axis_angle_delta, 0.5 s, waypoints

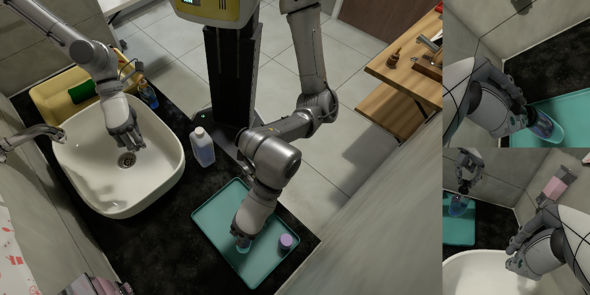R 566 -30 246, 9 18 -98, 83 53 18, 3, tips 17 41 134, 26 60 135, 7 60 135, -11 44 72. L 665 313 165, 0 0 -100, -98 17 0, 15, tips 16 -34 134, 26 -64 136, 6 -66 134, -11 -47 60. Base. Camera 844 350 856, -47 -22 -85, -36 93 -4

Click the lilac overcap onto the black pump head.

right position: -0.1 -0.1 0.0; rotation: -0.58 0.43 -0.69 0.5; gripper: 0.3; thumb: 0.0 0.0 0.0; middle: 0.0 0.0 0.0; ring: 0.0 0.0 -0.1
left position: -0.4 0.9 1.2; rotation: -0.01 -0.01 1.00 3.2; gripper: 4.3; thumb: -0.2 1.4 0.0; index: 0.0 -1.7 -0.1; middle: 0.1 -1.6 0.1; ring: 0.0 0.2 0.8
base: 0.0 -0.1 0.0
